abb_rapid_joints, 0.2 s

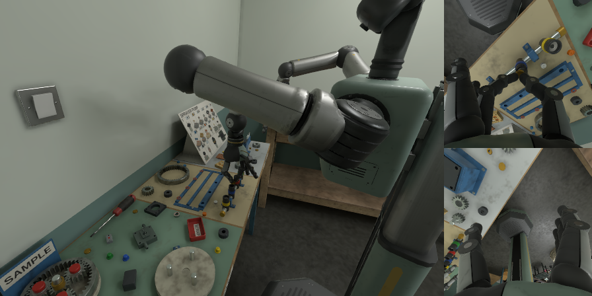R joints 136 56 -139 114 -74 18 -102, 471 -365 175, 0 -1 -100, -48 -88 1, 126, tips 0 -75 145, 23 74 147, 0 74 147, -23 74 147. L joints 110 25 -115 121 -69 11 69, 415 103 102, -5 3 -100, 42 91 1, 1, tips 0 12 144, 23 -88 140, 0 -7 145, -23 -79 145. Torso joints 720. Base. Camera 26 685 553, 56 -72 -42, -78 -63 3
T_ROB_R: MoveAbsJ [136.2,56.3,-138.7,113.6,-73.7,18.1,-102.0], vmax, fine, tool0;
T_ROB_R: g_MoveTo 126.1;
T_ROB_R: Set_thumb [0.0,-75.3,145.1];
T_ROB_R: Set_index [23.0,73.6,146.7];
T_ROB_R: Set_middle [0.0,73.6,146.7];
T_ROB_R: Set_ring [-23.0,73.6,146.7];
T_ROB_L: MoveAbsJ [110.4,25.0,-114.8,121.0,-68.6,10.5,68.7], vmax, fine, tool0;
T_ROB_L: g_MoveTo 0.5;
T_ROB_L: Set_thumb [0.0,11.5,144.3];
T_ROB_L: Set_index [23.0,-88.5,140.4];
T_ROB_L: Set_middle [0.0,-6.7,145.4];
T_ROB_L: Set_ring [-23.0,-78.8,145.1];
Set_torso [720.0];
Set_base [0.0,0.0,0.0];

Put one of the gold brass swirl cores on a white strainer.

T_ROB_L: MoveAbsJ [110.3,25.2,-114.9,121.0,-68.6,10.4,68.5], vmax, fine, tool0;
T_ROB_L: g_MoveTo 0.0;
T_ROB_L: Set_thumb [0.0,4.0,141.0];
T_ROB_L: Set_index [23.0,-89.1,140.2];
T_ROB_L: Set_middle [0.0,4.5,140.0];
T_ROB_L: Set_ring [-23.0,-78.5,145.2];
Set_base [0.1,-0.1,0.0];
